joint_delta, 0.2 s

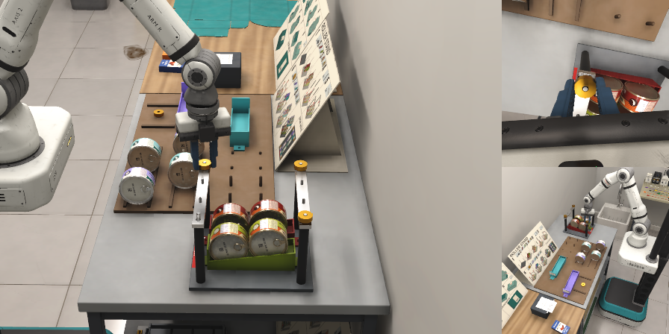R joints 10 25 116 0 38 65, 518 -79 187, 0 0 -100, 96 27 0, 27. Torso joints 610. Base. Camera 616 -1439 1044, 0 84 -54, 100 0 1

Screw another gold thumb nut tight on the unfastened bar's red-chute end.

R500499500500501515492 B500500500
